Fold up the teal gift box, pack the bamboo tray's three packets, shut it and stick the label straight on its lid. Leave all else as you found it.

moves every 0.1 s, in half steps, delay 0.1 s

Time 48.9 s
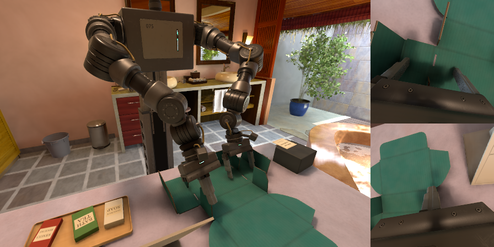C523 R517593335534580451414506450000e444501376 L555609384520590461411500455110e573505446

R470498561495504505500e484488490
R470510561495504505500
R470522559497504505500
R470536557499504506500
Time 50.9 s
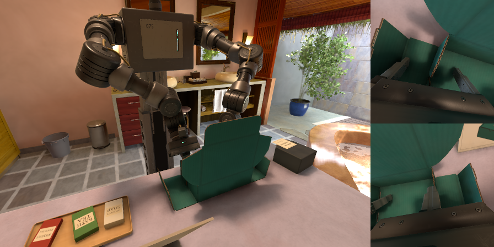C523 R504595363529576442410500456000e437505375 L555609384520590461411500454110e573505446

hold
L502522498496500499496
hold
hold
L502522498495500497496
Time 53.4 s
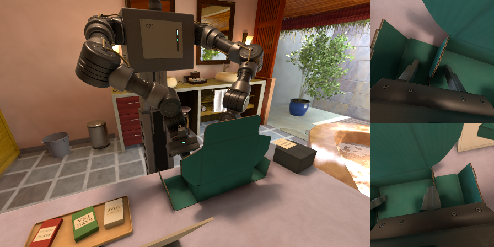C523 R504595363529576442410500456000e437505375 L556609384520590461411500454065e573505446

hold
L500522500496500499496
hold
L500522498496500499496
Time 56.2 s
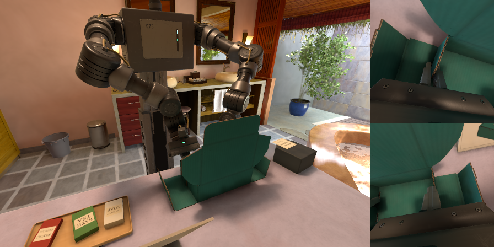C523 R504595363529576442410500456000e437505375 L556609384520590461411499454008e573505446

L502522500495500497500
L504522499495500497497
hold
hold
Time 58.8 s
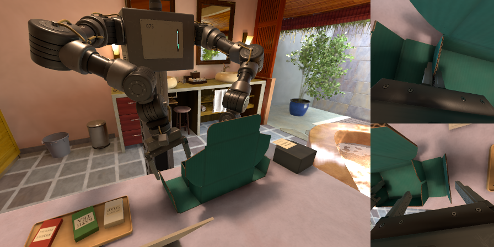C523 R490587362527596491414520454109e416492367 L555609384520590461411500454003e573505446

R508560503499498496500
R515592508500500498500
R524600511498502502500
R522584511
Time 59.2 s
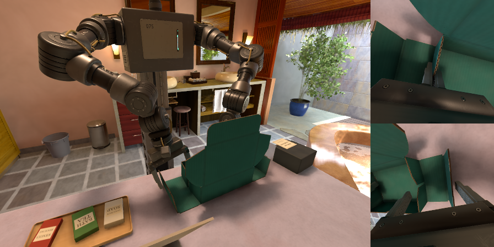C523 R491599363528595491414521453109e418498369 L555609384520590461411500454003e573505446

R519554507499500504500e541532518
R519524507498500502500e532510510
R522508511
R520496509
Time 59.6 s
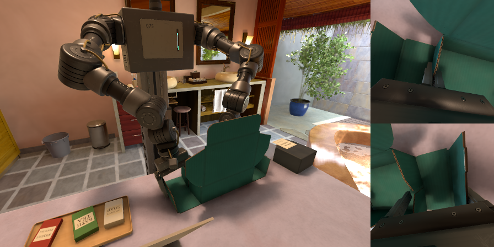C523 R495608364525596489413517453110e427506373 L555609384520590461411500454003e573505446

R517482508503498493500
R520466509505498491500
R522456511505498491500
R528448514505498491500
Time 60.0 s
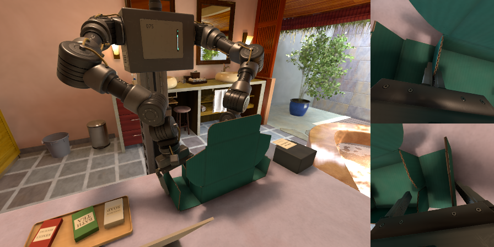C523 R496603365527596490414519453110e426503371 L556609384520590461411500454003e573505446

R528450514
R511472504503500495500
R487506492500500500500
R473546484499500504500
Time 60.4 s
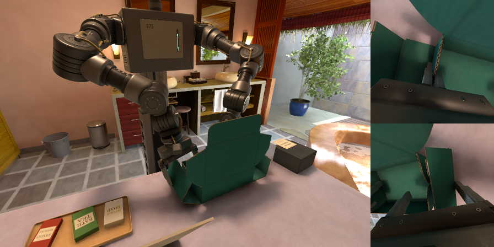C523 R497598366528596491414520453109e424500370 L556609384520590461411500454003e573505446

R478566487
R498552498
R513520506501500496500
R524482511504498489500
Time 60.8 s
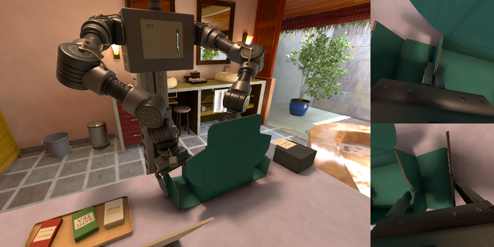C523 R495607364527596490414519453109e425505372 L556609384520590461411500455003e574505446

R522462513510496482500 L499510496
R529448516513494476500 L499510496
R533444519514494474500 L502510498
R537448519513494476500
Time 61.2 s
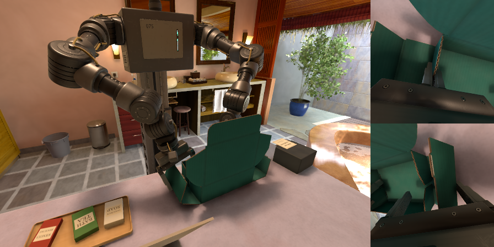C523 R499598367539592497419533452110e419503370 L556609384520590461411500455003e573505446

R539452519513494476500
R539460521512492474500e477496497
R535466517514492472488
R524474513516492469500
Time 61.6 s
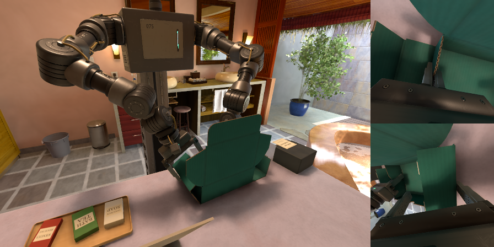C523 R505591370552585505426547452110e415502370 L556609384520590461411500454003e573505446

R513482504516494469466
R497496496511496478500
R490508489505498491470
R488516488
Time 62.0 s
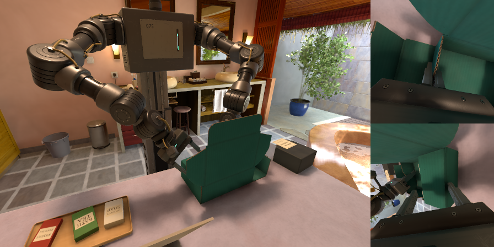C523 R506588370565575514437563454062e407506371 L556609384520590461411500454003e573505446

R491516491
R493514493 L499510496
hold
hold
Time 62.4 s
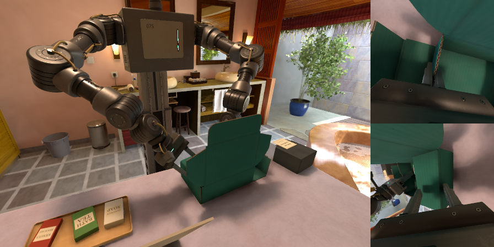C523 R505590369565575514437563454053e407506371 L556609384520590461411500454003e573505446

R502502498500500500495
hold
R502502500
hold
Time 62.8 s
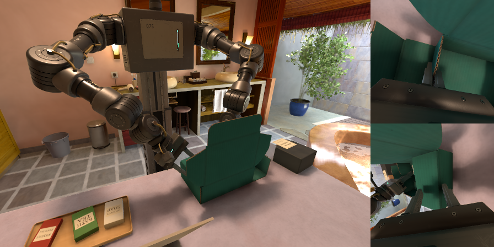C523 R504591369565575514437563454049e407506371 L556609384520590461411500454003e573505446

R502502498498500500496
R503508492487504510500
R506514485476508518494
R510520482469510525500
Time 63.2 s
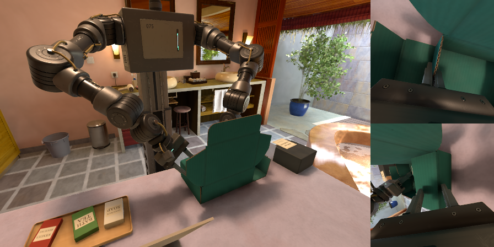C523 R504591369562578509434558452039e407506371 L556609384520590461411500454003e573505446

R509524480468510527495
R507530481468512529500
R507534479470514527494
R505540479470516527500
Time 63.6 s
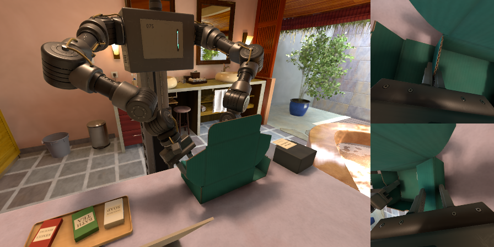C523 R505595365547587488422535448028e416504371 L556609384520590461411500454003e573505446

R505544481470516527493
R503552481470516529494
R501556482474516528500
R489544477481514521500
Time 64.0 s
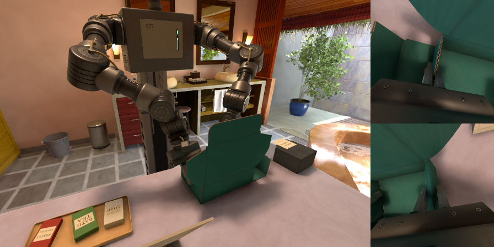C523 R506602362530589466413510452023e430507374 L556609384520590461411500454003e573505446

R474520475490508514500e522506509
R466504477495504507500e493492495
R469500480
R475506483 L507510503
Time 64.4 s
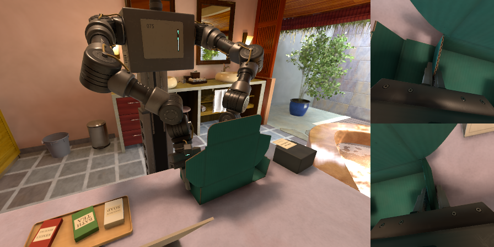C523 R503605360522589459411501455023e436508376 L555609383520590461411499454003e572505446

R484512488
R488522490
R489530492
R489536494
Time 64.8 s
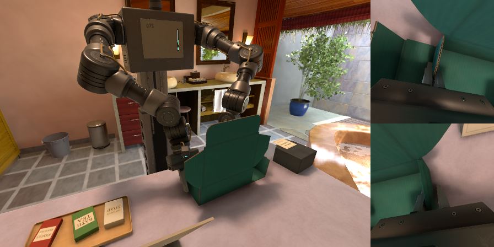C523 R503607359522589459410502456022e436510377 L555609383520590461411500454003e572505445

R491542493
hold
R493534491
hold
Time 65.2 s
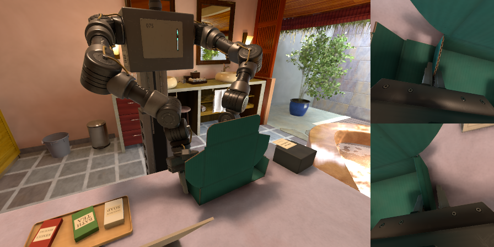C523 R502608360520590462410501456022e437510378 L555609384520590461411500454003e572505446

hold
hold
R494534489
R494538489
hold
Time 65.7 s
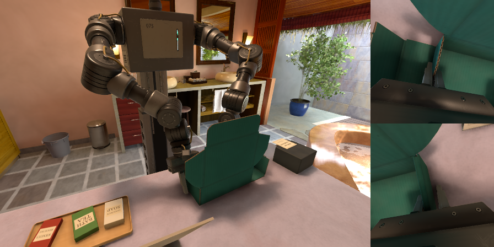C523 R502609360519591463410501456022e437511378 L555609384520590461411500454003e572505446

R494538489
hold
hold
R498506488
R501480490
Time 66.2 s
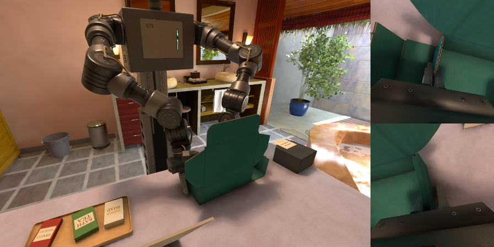C523 R502609360519591464410501456022e437510378 L555609384520590461411500454003e572505446

R496472488
R492480489
R491496491
R491508491
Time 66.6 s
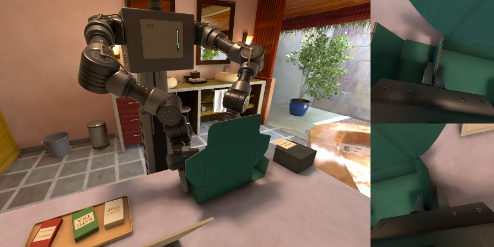C523 R502605359520589460410500456023e436509376 L555609384518590460411498455003e574505446

R489520492
R489528494 L508510501
R491534493
R493540495 L510510503
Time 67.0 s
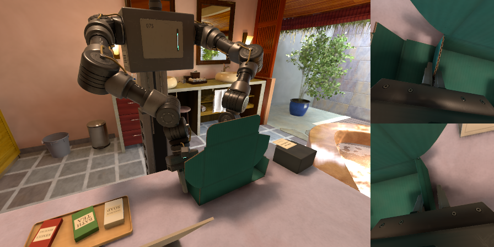C523 R502607359521589459410500456023e436510377 L555609384520590461411500454003e572505446

R493538495
hold
hold
R493530491
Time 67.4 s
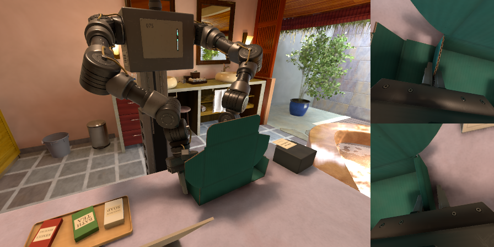C523 R502608359520590462410501455023e436511377 L555609384520590461411500454003e572505446

hold
R501518492 L507490503500500498540
R511496492492498499500 L501452508507500503540
R517488493492498497496 L498414512511500506540
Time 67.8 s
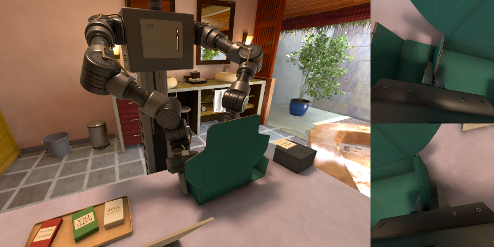C523 R502609359519591462411500455023e437510377 L555609385520590462411501454004e573503445

L490394516516502512540e534414495
R506500501493502497496 L498408529516504516540
R500504502496500499496 L514430538513506522540
R498508502498500500496 L531456548508506527540
